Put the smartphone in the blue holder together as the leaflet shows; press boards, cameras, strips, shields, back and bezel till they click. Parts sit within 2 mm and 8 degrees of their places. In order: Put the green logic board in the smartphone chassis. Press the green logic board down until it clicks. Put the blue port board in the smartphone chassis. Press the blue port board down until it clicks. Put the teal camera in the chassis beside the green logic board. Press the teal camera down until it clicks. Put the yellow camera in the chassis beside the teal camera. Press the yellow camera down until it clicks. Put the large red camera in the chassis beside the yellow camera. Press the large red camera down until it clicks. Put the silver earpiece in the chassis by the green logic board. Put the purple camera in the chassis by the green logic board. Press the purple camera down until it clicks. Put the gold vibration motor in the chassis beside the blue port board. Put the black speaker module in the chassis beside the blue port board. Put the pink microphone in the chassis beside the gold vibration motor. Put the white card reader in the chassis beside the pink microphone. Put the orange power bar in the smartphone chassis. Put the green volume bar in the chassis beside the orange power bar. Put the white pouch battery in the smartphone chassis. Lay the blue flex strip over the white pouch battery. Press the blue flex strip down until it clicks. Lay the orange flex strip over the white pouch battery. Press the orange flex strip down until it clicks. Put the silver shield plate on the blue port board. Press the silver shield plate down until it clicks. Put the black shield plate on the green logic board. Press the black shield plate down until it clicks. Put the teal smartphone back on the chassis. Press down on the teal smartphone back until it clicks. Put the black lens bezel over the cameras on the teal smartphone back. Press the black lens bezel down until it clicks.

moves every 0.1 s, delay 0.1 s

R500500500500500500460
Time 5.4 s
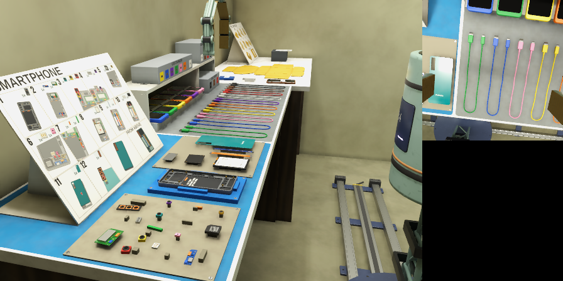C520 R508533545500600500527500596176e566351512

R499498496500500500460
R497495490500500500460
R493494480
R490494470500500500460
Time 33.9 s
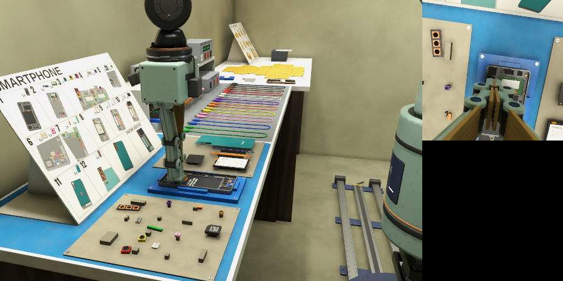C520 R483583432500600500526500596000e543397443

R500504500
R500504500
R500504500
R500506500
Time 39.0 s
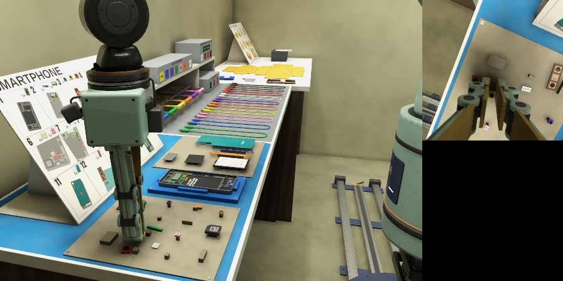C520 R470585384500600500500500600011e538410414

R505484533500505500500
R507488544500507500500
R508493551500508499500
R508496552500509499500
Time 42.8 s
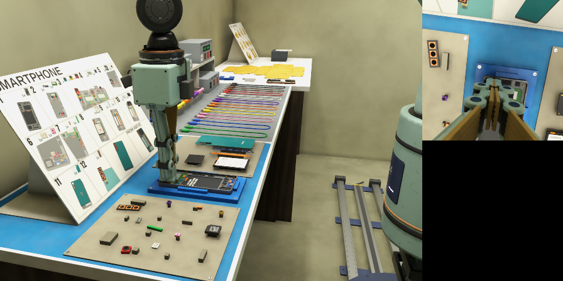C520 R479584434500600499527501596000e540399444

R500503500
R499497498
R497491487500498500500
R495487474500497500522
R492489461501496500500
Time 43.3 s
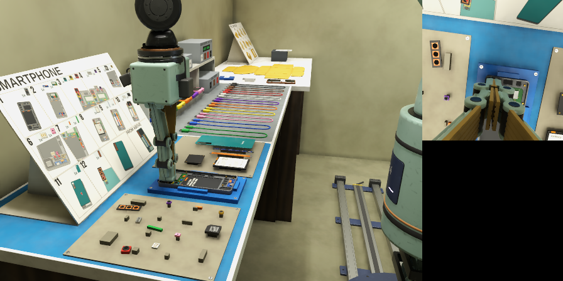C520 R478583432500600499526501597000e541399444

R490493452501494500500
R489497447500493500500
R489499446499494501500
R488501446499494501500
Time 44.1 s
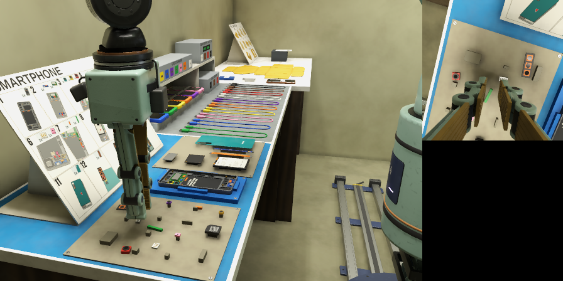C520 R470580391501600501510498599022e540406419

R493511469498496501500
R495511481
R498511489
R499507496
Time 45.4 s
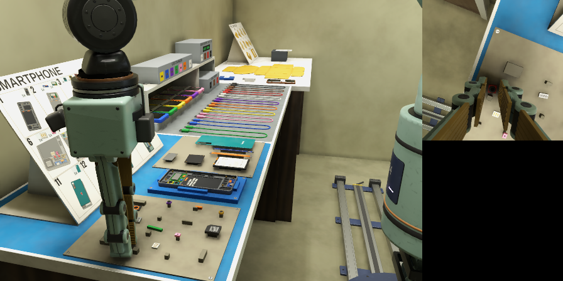C520 R467587376500600500505500600022e537413410

R500502500500500500489
hold
hold
hold
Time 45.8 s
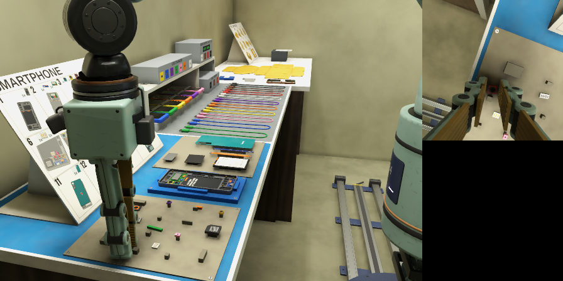C520 R467587376500600500505500600018e537414410

hold
hold
R500496500500500500497
R500491501
R501486509500501500500
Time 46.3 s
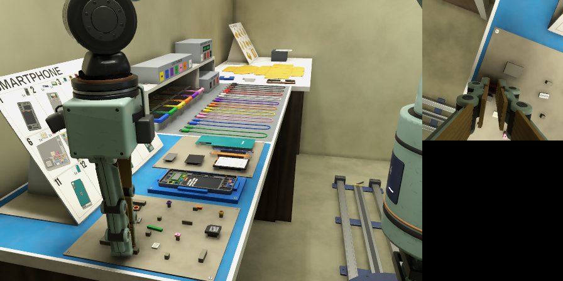C520 R467586376500600500505500600013e537413410

R503484518500502500500
R505485531500504500500
R507488541500505500500
R507493548500505499500
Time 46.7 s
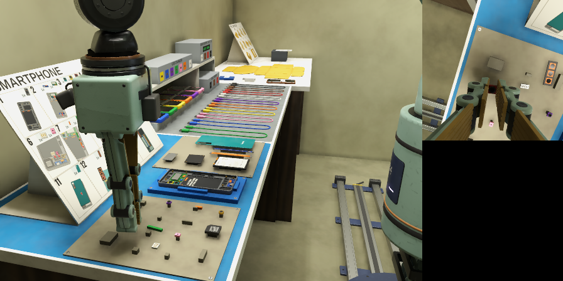C520 R468580386499600500509500600013e540408415

R508494551501505499500
R508497551501506499500
R509499551501506500500
R508501550501506500500
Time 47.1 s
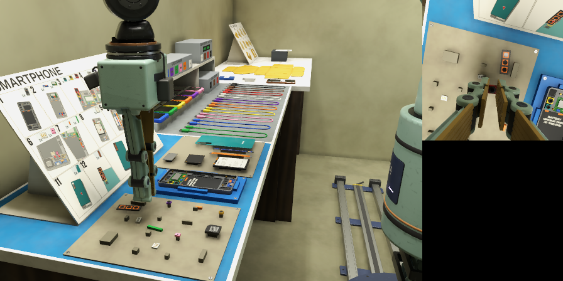C520 R472578407499600499517501599013e542401428

R508502548502505499500
R507504543502505499500
R506506537502504499500
R504508527501503499500
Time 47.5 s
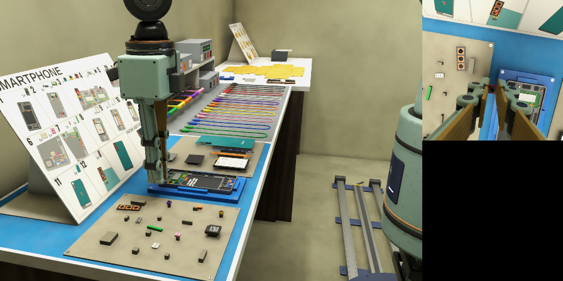C520 R475580426500600499524501597013e542398440

R503510519501502499500
R502509509
R501506503
hold
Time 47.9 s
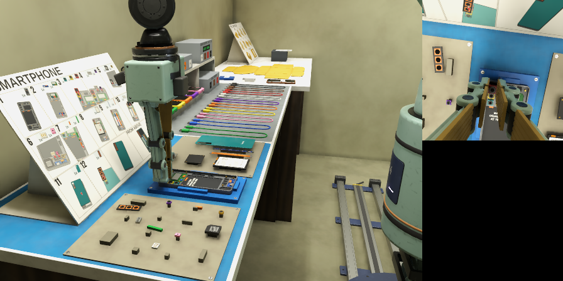C520 R476583433500600499527501596013e540399445

R499501500
hold
hold
hold
R500500500500500501503
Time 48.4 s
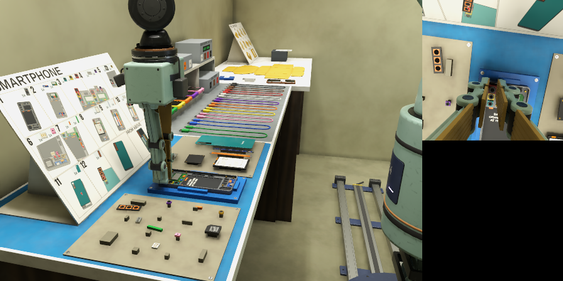C520 R476583433500600500527500596013e539400444

hold
hold
R500499500
R501498500500500499484
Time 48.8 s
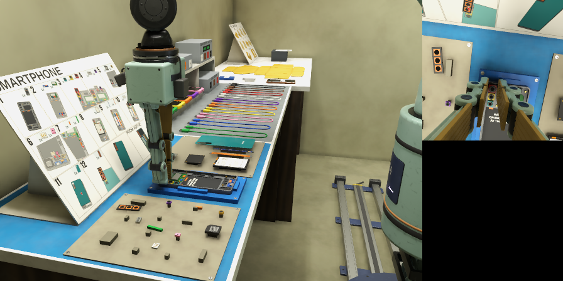C520 R476583433499600500527501596016e540400444

R506498499
R509499498
R508500498
hold
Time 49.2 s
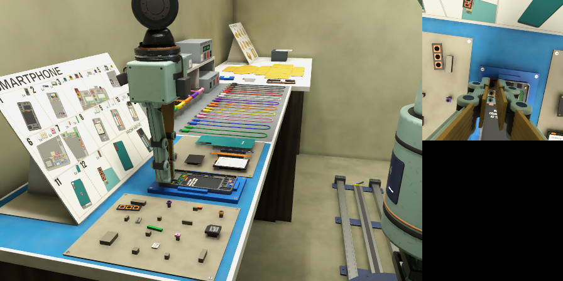C520 R478583432500600500527500596006e541399444

R501503500
R500503500
R500504500
R500504500
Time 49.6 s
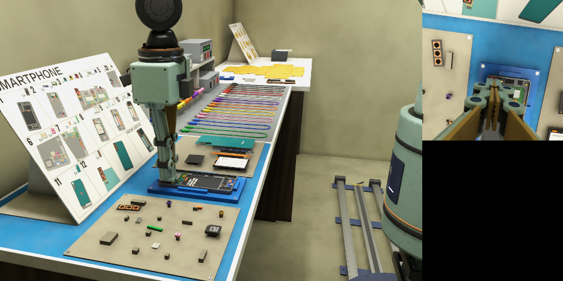C520 R479584432500600500527500596000e540399444

R500505500
R500506500
R500508500
R500509500
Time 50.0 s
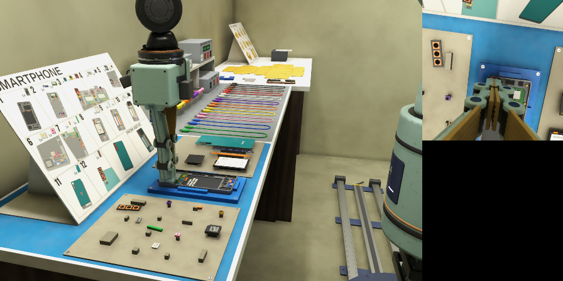C520 R479584432500600500527500596000e540399443

hold
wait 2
R500503500
R500497498500499500500
R496490489500498500500
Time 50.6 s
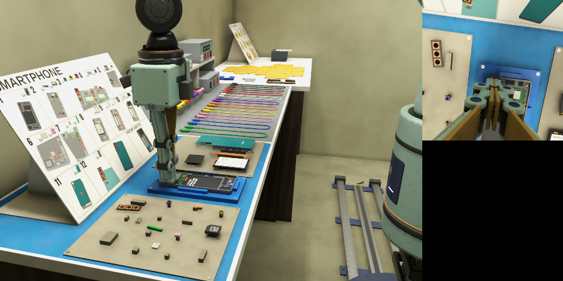C520 R479584432500600500527500596000e540399443

R492485476500497500524
R487489462501495500500
R485495453501494500500
R484502451500493500500
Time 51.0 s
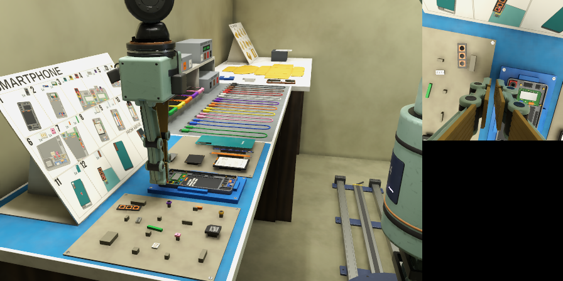C520 R475579420500600500521500598015e542399438

R485505454499494500500
R487510462499495500500
R490513470499496501500
R494514482498497501500
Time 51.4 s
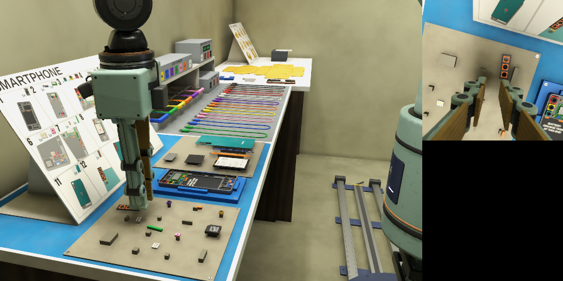C520 R469582403501600502513498599024e539405426

R497512491
R499507497
hold
R500500500
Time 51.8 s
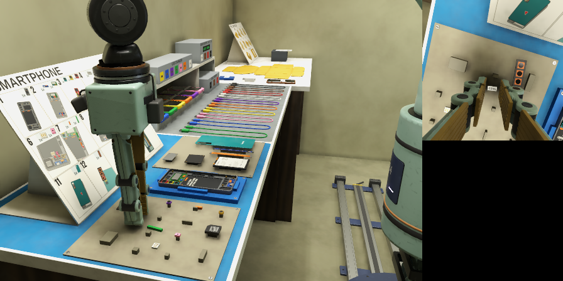C520 R468586399501600500511499599024e536409423

hold
hold
hold
R500501500
R500502500
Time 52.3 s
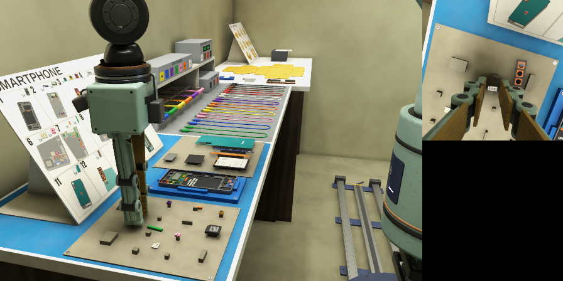C520 R468586399500600500511500599024e536409423

R500504500
R500504500
R500503500500500500488
hold
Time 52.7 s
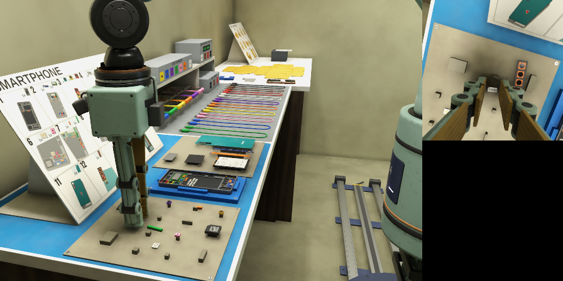C520 R468588399500600500511500599024e535409423

hold
hold
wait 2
R500495500
R500490501
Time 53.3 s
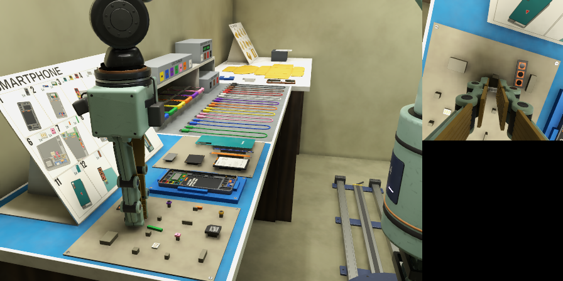C520 R468588399500600500511500599015e535409423

R502484508
R503483516500501500500
R506484528500503500500
R509488538500505499500
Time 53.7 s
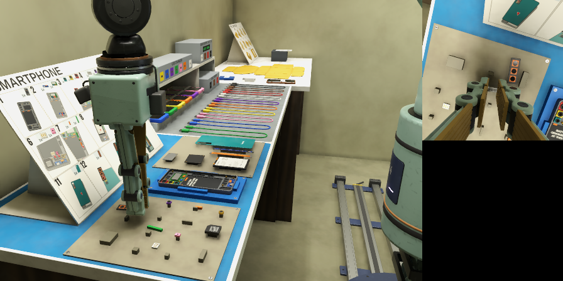C520 R468582402500600500512500599015e539405426

R510492544500505499500
R511495546501505499500
R510499546502505499500
R509501543502505499500
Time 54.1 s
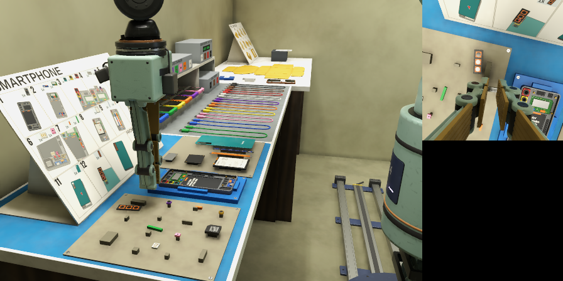C520 R473578419500600498519502598015e542399437

R509504538501504500500
R507507532501503500500
R505509524502503500500
R504510516
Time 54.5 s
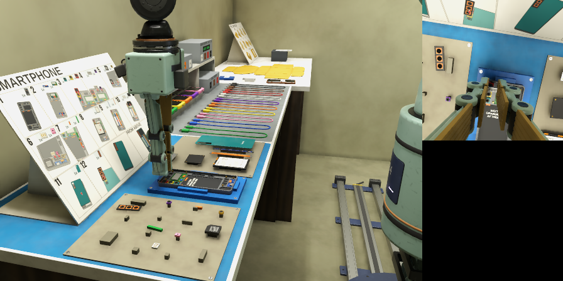C520 R476580436499600498524502597015e542397447

R502509508
R501506502
R500503499
hold
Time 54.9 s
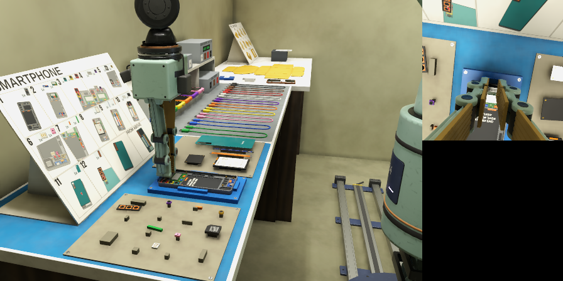C520 R477583440500600500526500597015e540399449

hold
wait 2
R500500500500500500510
R500500500500500500503
hold
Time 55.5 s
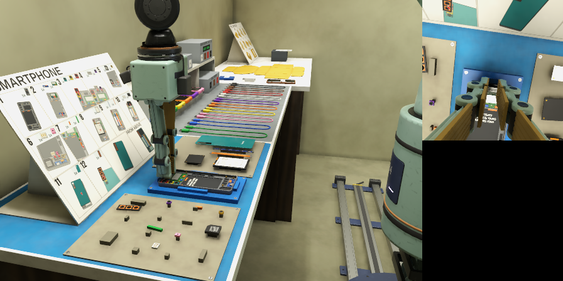C520 R477583440500600500526500597015e540399448

hold
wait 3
R500499500
R500497499
R501492494
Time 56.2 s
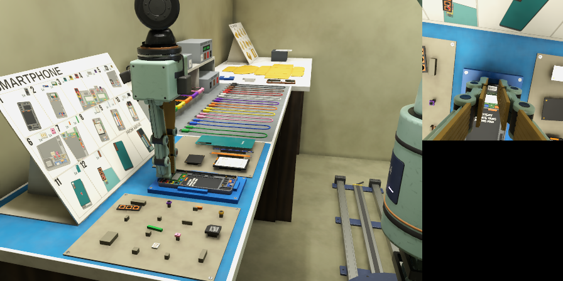C520 R477583440500600500526500597018e540399448

R502488486500500500497
R504489474
R504493463
R505499457
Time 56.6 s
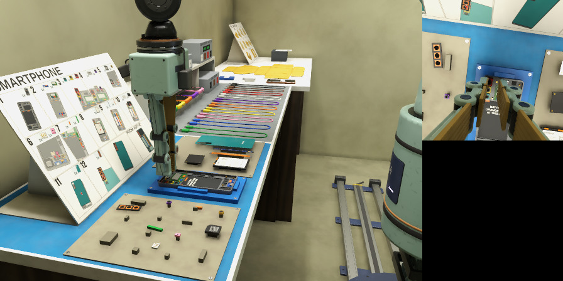C520 R478579432500600500526500597015e543397445

R506503457
R505509463
R504512471
R502514482
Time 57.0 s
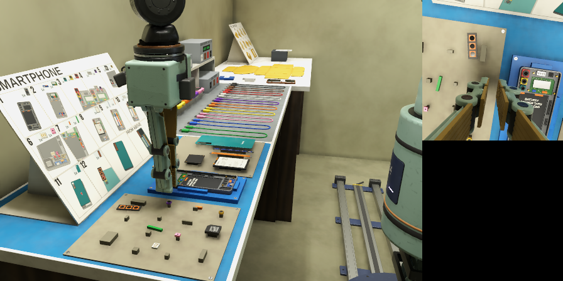C520 R480581415500600502526499597015e544398434

R501512491
R500507497
hold
hold
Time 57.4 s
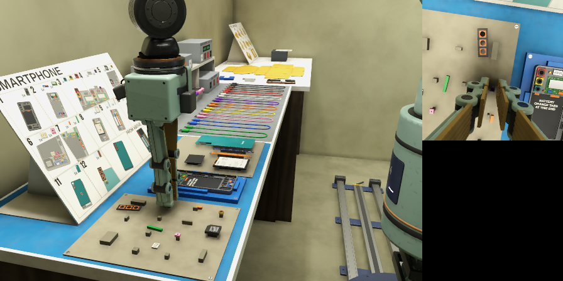C520 R481585412500600501526499597015e542401430

hold
hold
R500501500
R500502500
R500503500500501500500
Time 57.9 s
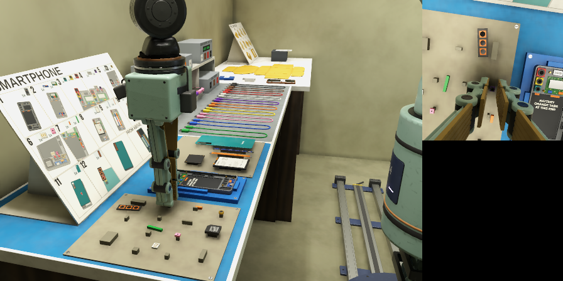C520 R481585412500600500526500597015e542401430

R500503500
R500502500500500500492
hold
hold
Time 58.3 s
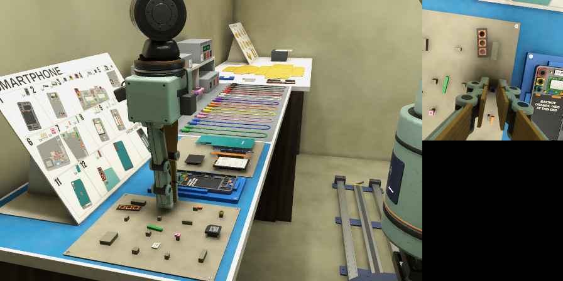C520 R481586412500600500527500596015e541402430

hold
hold
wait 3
R500498500
R500495501
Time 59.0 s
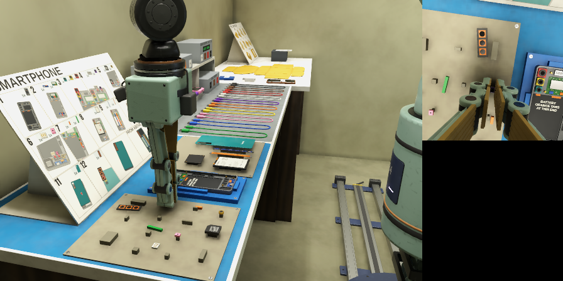C520 R481586412500600500527500596007e541402430

R500489506
R499485513
R498484525
R497487536
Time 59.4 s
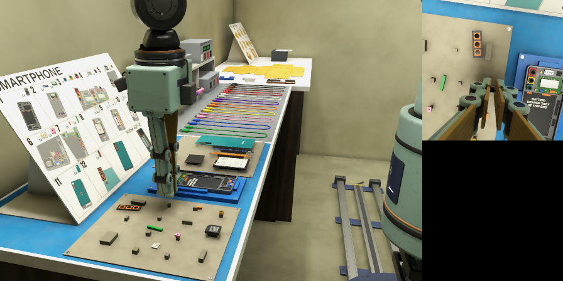C520 R480581416499600500526500596007e543399432

R497493545
R496497547
R496502544
R497505538
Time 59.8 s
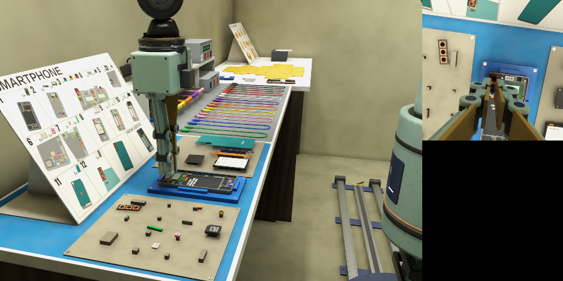C520 R479579434500600499526501596007e544396444

R498510527
R498512517
R499510508
R500506503
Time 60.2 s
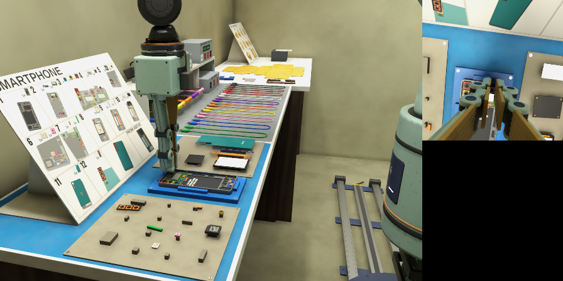C520 R478583444500600499527501596007e541397451

R501503500
hold
hold
hold
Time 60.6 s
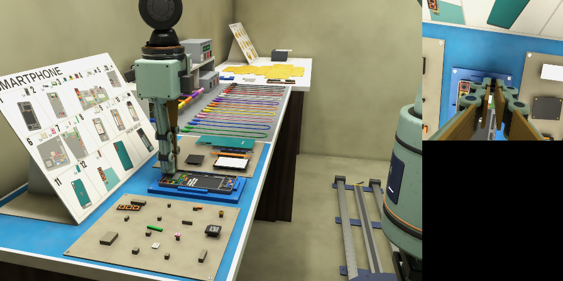C520 R478584445500600500527500596007e540398451

hold
R500500500500500500503
hold
hold
R500499500
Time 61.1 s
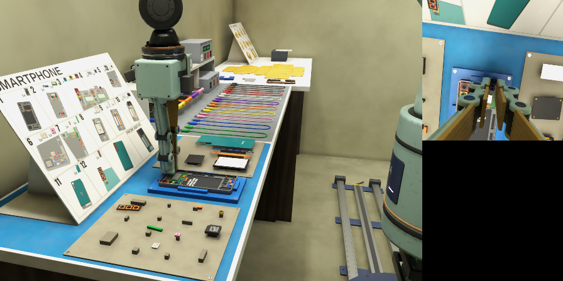C520 R478584444500600500527500596011e540398451

R503499498500500500489
R509499495
R510500494
hold
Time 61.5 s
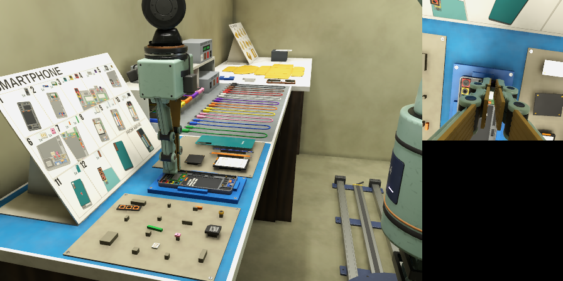C520 R481583443500600500527500596002e541398451

R501501499
R500503499
R500504499
R500505500
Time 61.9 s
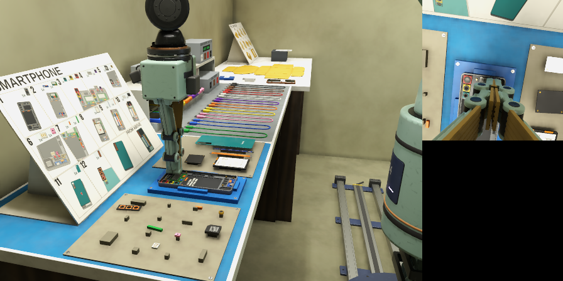C520 R481584443500600500527500596000e541398450

R500504500
R500506500
R500507500
R500508500
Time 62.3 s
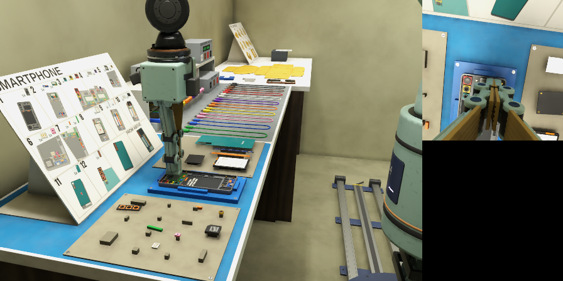C520 R481585442499600500527500596000e540398450

R500509500
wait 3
R501502500
R502495499500499500500
R507488490500494500500
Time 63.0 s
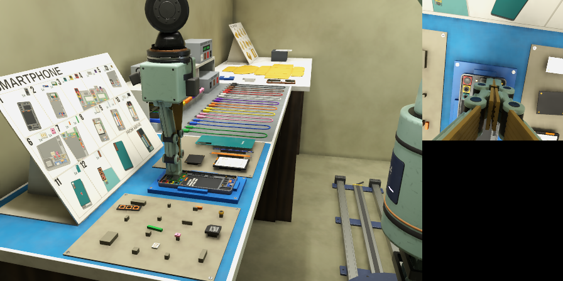C520 R481585442500600500527500596000e541398450

R512484479500488500518
R517487470500484499500
R519493466500482499500
R519497465500481499500
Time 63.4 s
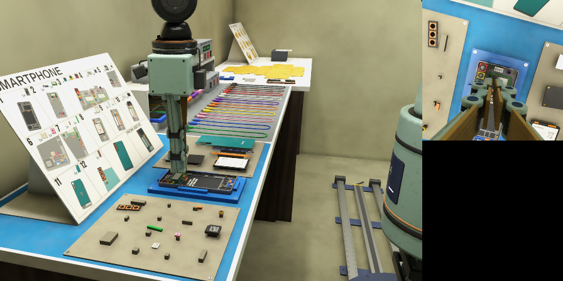C520 R486580435499600500512500599010e546394445

R520498465499481500500
R520500465499482499500
R520501465499482499500
R520504465499481499500
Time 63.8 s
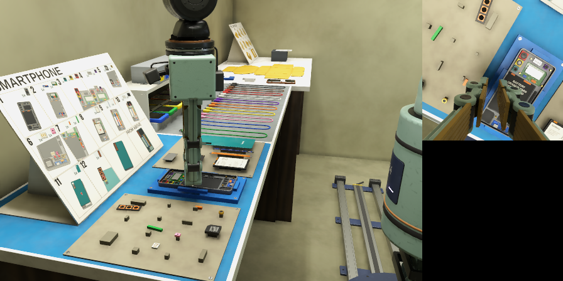C520 R494579420499600501485499599018e551392435

R520506466499481499500
R518508469499483499500
R515510474499486499500
R510511483498491499500
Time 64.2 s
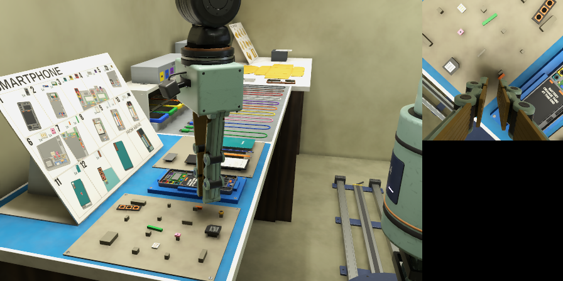C520 R502581406499600501459498591018e554392425

R505511490498495499500
R502507496
hold
hold
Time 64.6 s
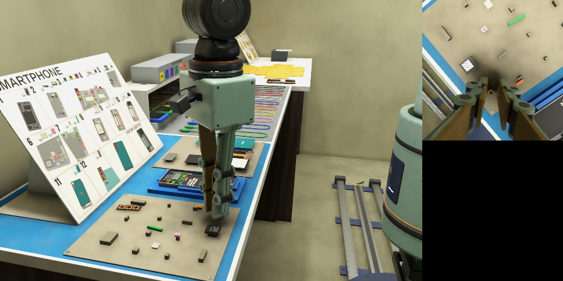C520 R505585401500600500450500587018e553394421

hold
R500501500500500500500
R500502500
R500502500
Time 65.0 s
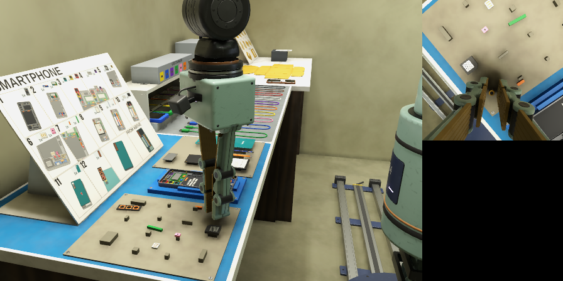C520 R505585401500600500450500587018e552394421

R500502500
R500501500500500500490
hold
R500500500
